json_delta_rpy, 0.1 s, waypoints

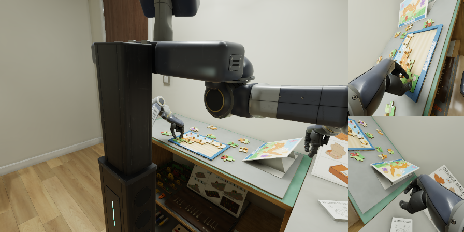R 403 -410 190, 3 2 -100, 91 42 4, 12, tips 15 28 125, 15 66 126, 6 44 74, -10 40 66, -21 39 60. L 373 211 46, 4 -1 -100, -77 63 -4, 4, tips 16 -34 124, 17 -61 125, 7 -45 63, -10 -43 56, -22 -42 51. Base. Camera -398 -443 518, 71 63 -32, 68 -74 4

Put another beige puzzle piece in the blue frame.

{"right": {"position": {"x": -0.1, "y": -0.3, "z": -0.1}, "rotation": {"roll": -0.1, "pitch": 0.0, "yaw": 0.2}, "grip": 0.12, "thumb": {"thumb_x": 0.1, "thumb_y": -0.8, "thumb_z": 0.0}, "index": {"index_x": -0.1, "index_y": -0.3, "index_z": 0.0}, "middle": {"middle_x": -0.2, "middle_y": -0.7, "middle_z": -0.5}, "ring": {"ring_x": 0.0, "ring_y": -0.1, "ring_z": -0.7}, "little": {"little_x": 0.3, "little_y": 0.1, "little_z": -0.6}}, "left": {"position": {"x": 0.9, "y": 7.0, "z": 21.1}, "grip": 0.09, "thumb": {"thumb_x": -0.3, "thumb_y": 4.2, "thumb_z": 0.0}, "index": {"index_x": 0.0, "index_y": -1.9, "index_z": 0.1}, "middle": {"middle_x": 0.0, "middle_y": 0.5, "middle_z": 2.5}, "ring": {"ring_x": -0.1, "ring_y": 0.9, "ring_z": 2.0}, "little": {"little_x": 0.2, "little_y": 0.5, "little_z": 2.0}}, "base": {"forward": -0.1, "left": -0.3, "turn_left": -0.1}}
